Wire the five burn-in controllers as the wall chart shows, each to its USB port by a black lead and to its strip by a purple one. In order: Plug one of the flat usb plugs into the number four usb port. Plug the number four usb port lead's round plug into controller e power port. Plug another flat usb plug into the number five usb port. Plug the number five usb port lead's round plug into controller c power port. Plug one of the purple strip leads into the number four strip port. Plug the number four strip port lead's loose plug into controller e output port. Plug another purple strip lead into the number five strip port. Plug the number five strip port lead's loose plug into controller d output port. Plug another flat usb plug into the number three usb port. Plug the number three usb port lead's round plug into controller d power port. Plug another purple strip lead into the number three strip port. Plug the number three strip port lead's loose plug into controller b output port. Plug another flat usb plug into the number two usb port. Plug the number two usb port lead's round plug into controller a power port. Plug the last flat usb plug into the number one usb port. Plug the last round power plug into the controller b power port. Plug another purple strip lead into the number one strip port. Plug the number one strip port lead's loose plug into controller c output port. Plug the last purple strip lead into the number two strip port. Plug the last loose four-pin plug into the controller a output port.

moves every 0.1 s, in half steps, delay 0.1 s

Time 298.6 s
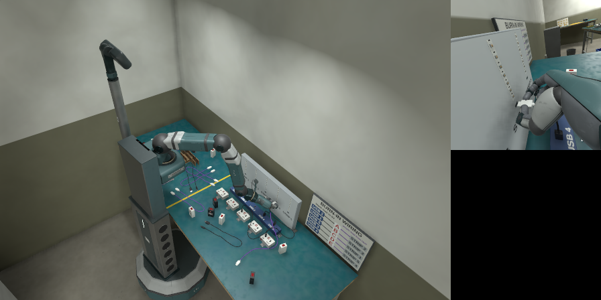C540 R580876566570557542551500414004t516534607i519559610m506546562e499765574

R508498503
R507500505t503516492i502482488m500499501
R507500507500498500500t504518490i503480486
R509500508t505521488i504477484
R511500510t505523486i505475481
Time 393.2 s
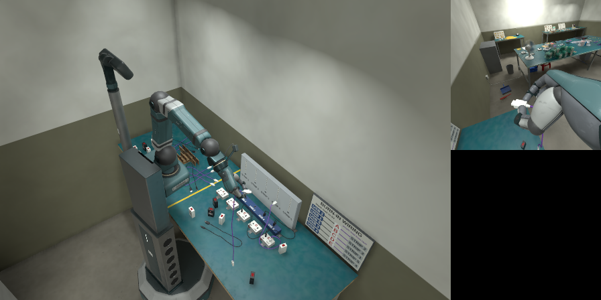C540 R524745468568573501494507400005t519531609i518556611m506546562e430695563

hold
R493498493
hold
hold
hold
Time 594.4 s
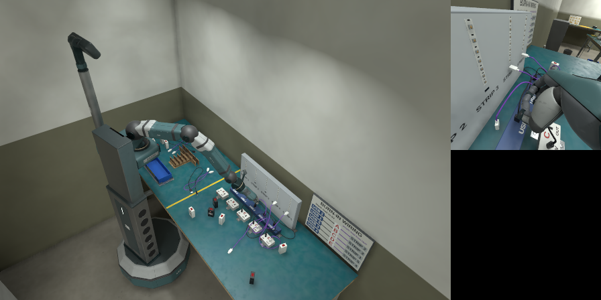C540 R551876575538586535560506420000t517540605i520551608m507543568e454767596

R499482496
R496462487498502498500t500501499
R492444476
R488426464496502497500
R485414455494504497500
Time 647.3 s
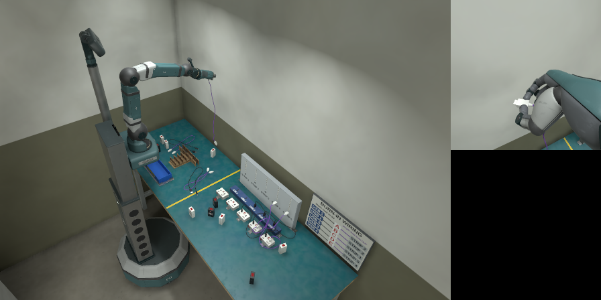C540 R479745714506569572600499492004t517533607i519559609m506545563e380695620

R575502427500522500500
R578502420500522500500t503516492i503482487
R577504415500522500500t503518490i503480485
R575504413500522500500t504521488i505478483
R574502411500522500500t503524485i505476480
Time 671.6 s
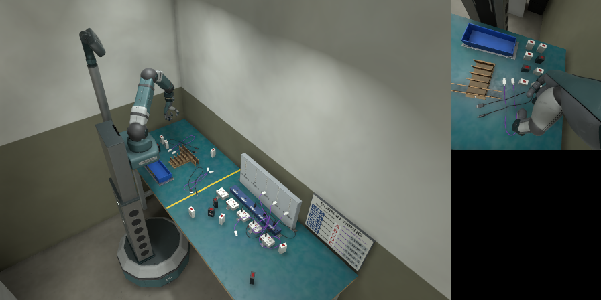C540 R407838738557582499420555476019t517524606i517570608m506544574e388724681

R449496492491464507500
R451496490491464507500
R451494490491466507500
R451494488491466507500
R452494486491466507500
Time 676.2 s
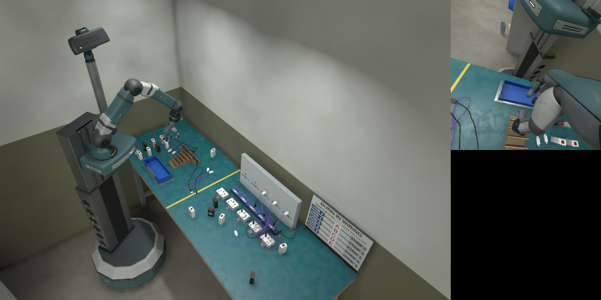C540 R417835662529594485406525477019t517524606i517570608m506544574e375721637

B480502444
B482501450
R500500502 B485501457
B488501464
B490501471
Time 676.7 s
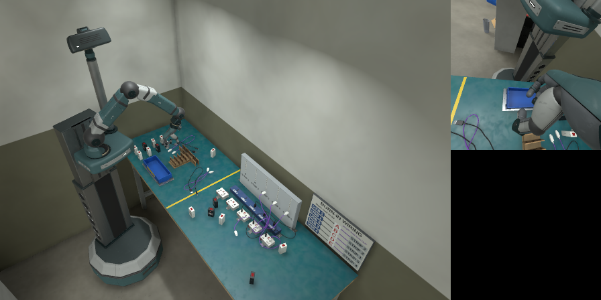C540 R417835647526594480403526495019t517524606i517570608m506544574e371721631

B493501479
B496501488
R500500502 B499501495
B504501498
B511501498
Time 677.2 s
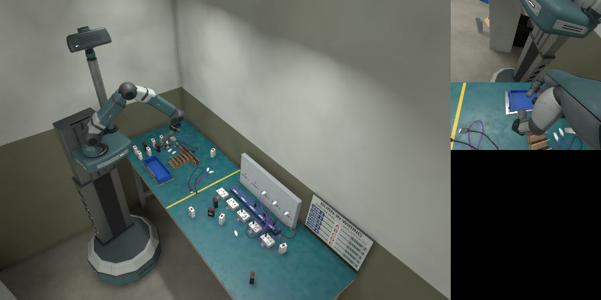C540 R417835643525594478403526500019t517524606i517570608m506544574e370721630

R500500498 B519501496
B526500494
B532500491
B538500491
B545500491
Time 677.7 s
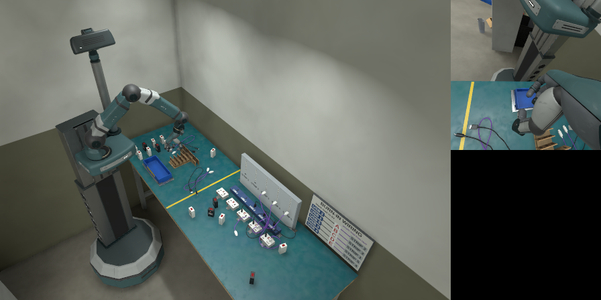C540 R426835635525594478403526500019t517524606i517570608m506544574e381721620

B551500490
B556499489
B560499489
B564499490
B568499490
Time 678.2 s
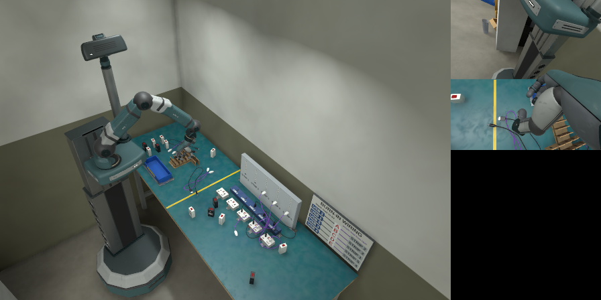C540 R448835612524594478403526502019t517524606i517570608m506544574e403721598

B571499489
B573498490
B574498491
B575499492
B575499494
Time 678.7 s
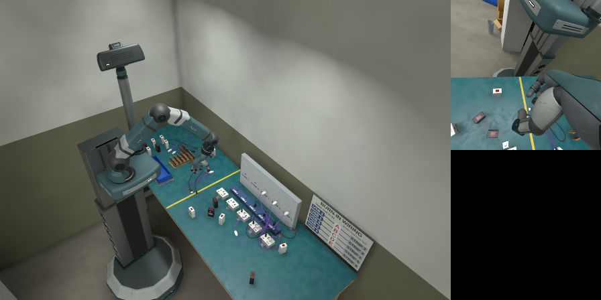C540 R475835581524594477403525506019t517524606i517570608m506544574e431721568

B575499492
B574499492
B572499493
B569499493
B565499494
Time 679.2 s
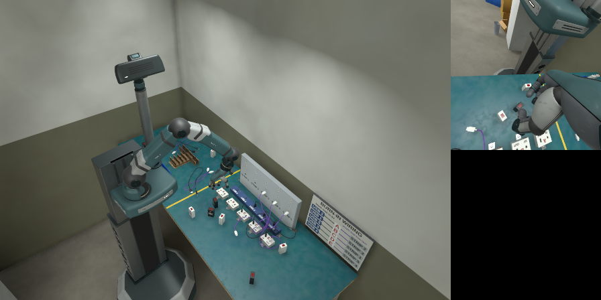C540 R502835549523594476404525509019t517524606i517570608m506544574e457721538

B561499495
B558499495
B553499496
B547499497
B541499498
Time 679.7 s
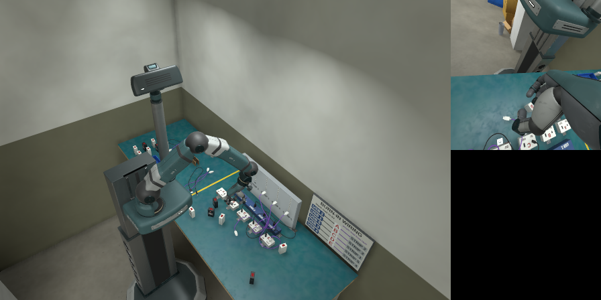C540 R523835523522594476404525511019t517524606i517570608m506544574e477721514

B535500498
B528500498
B521500498
B514500498
hold
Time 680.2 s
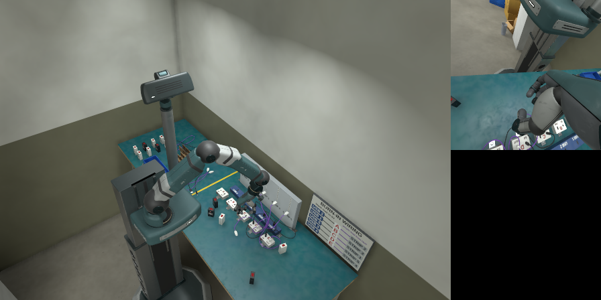C540 R533835511522594476404525512019t517524606i517570608m506544574e486721503

hold
hold
hold
hold
hold
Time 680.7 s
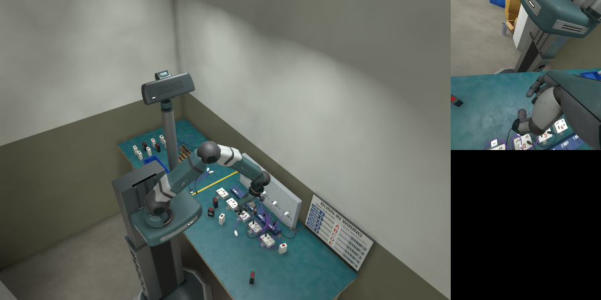C540 R533835510522594475404525512019t517524606i517570608m506544574e486721503

hold
R497510508500498502500
R495522515499494504500
R493540529499490508500
R489556541498486510500
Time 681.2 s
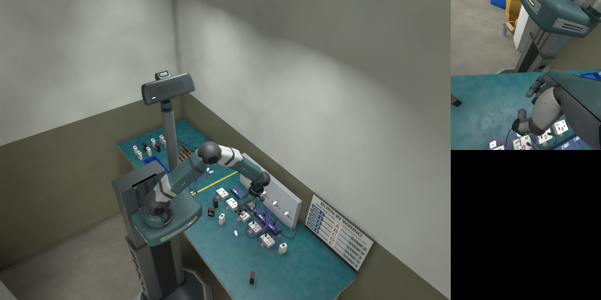C540 R533838513521595476403524509019t517524606i517570608m506544574e488724506

R483574552498480514500
R480582558497478516500
R478586559497478516500
R476588559498478514500
R475588555498478514500
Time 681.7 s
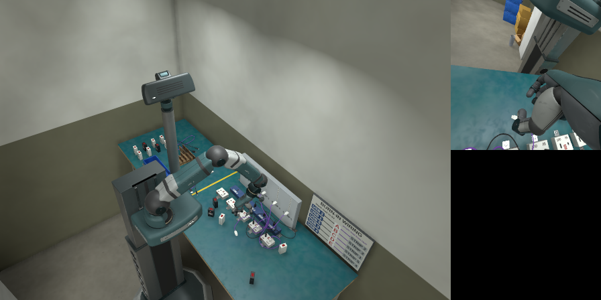C540 R528858527512596476401510491019t517524606i517570608m506544574e495743520

R476588549498480514500
R482586536498484510500
R488586524499490506500
R492584513
R497580504500498500500
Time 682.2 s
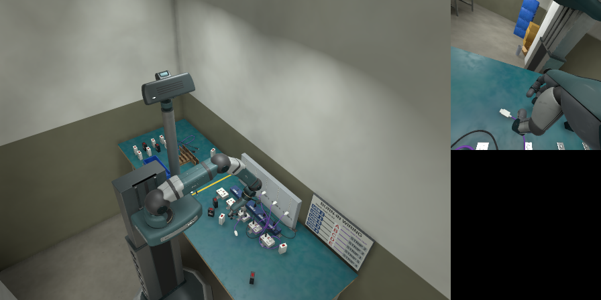C540 R522881538506596474403500477019t517524606i517570608m506544574e498766530

R500572500
R500562498
R500544498
R500526500
R500512500
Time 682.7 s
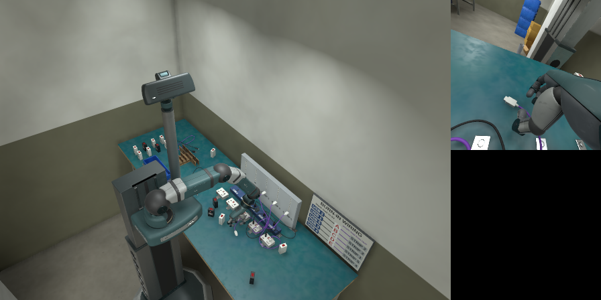C540 R522897538506596474403500477019t517524606i517570608m506544574e499779531

hold
hold
hold
R499504496
R498508489500502500500
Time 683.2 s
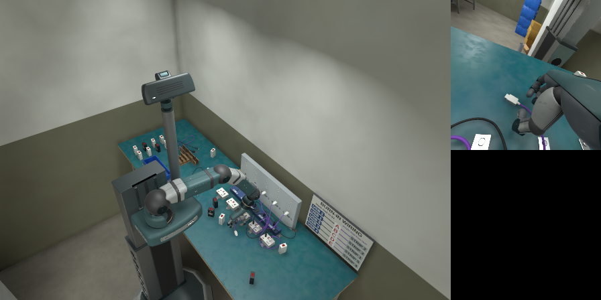C540 R522898538506597475403500477019t517524606i517570608m506544574e499780531

R495514481
R494518477500504500500
R494522477500504500500
R495522481500504500500
R496520489
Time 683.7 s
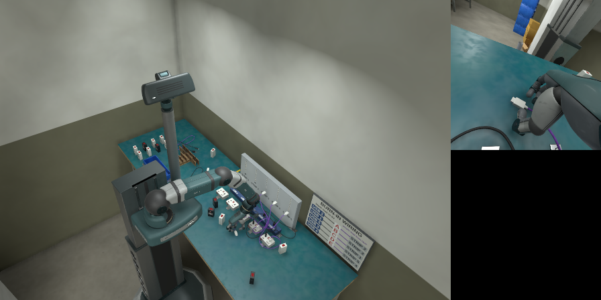C540 R521903533505597475402500480019t517524606i517570608m506544574e500782528

R496520497
R498516500
R500510500
hold
Rt500500501
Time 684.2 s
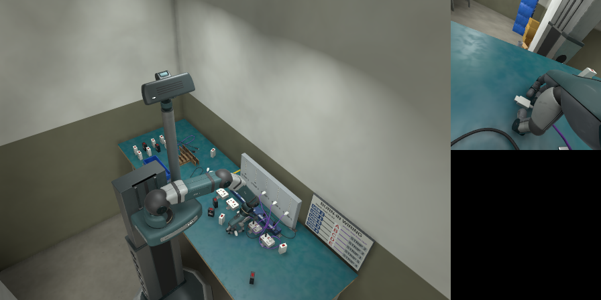C540 R521906532505597475402500480018t517524606i517570607m506544574e500785528

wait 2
Rt500504501i500495501
R500504500i500495500
hold
Rt500503500i500495500
Ri501495500
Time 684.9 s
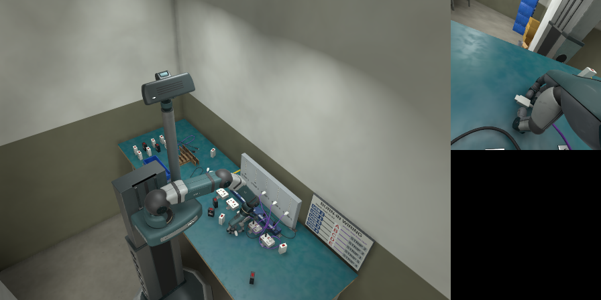C540 R521906532506597475402501480013t517527606i517565608m506544574e500785528

Rt500498500i501495500
Ri501495500
Ri500495500
hold
Ri500495501
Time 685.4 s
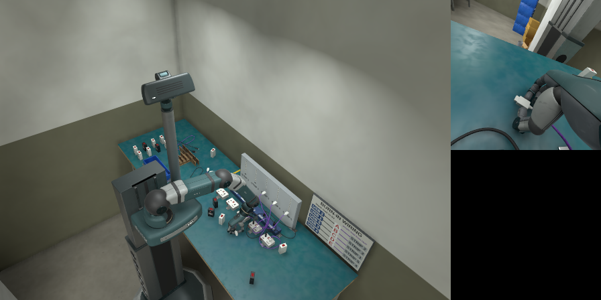C540 R521906532505597475402500480010t517526606i518558607m506544574e500785528

hold
Ri501495501
Ri501495500
Rt499501500i500499499
Rt500504499i500498498m500500498
